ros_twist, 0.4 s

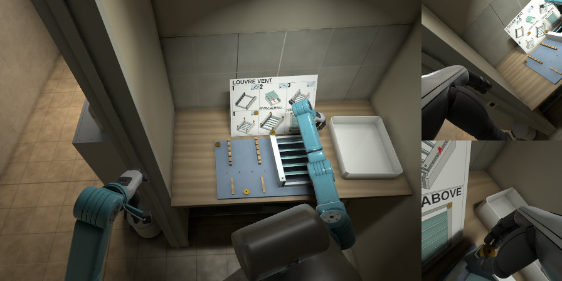R 510 -632 96, 0 0 -100, -34 -94 0, 25, tips 15 28 124, 22 66 125, 4 69 125. L 434 217 509, 0 0 -100, -82 57 0, 96, tips 15 12 123, 21 -106 124, 4 -106 125. Base. Camera 54 206 1216, 50 -29 -82, -55 -84 -4

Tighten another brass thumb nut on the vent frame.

right_twist: {linear: {x: -0.005, y: 0.000, z: -0.001}, angular: {x: 0.00, y: 0.00, z: 0.00}}
right_gripper: {position: 0.030}
right_thumb: {thumb_x: -0.001, thumb_y: -0.006, thumb_z: 0.002}
right_index: {index_x: 0.000, index_y: 0.006, index_z: 0.000}
right_middle: {middle_x: 0.002, middle_y: -0.002, middle_z: 0.000}
left_twist: {linear: {x: 0.000, y: 0.000, z: 0.000}, angular: {x: 0.00, y: 0.00, z: 0.00}}
left_gripper: {position: 0.096}
left_thumb: {thumb_x: 0.000, thumb_y: 0.000, thumb_z: 0.000}
left_index: {index_x: 0.000, index_y: 0.000, index_z: 0.000}
left_middle: {middle_x: 0.000, middle_y: 0.000, middle_z: 0.000}
cmd_vel: {linear: {x: 0.000, y: 0.000}, angular: {z: 0.000}}
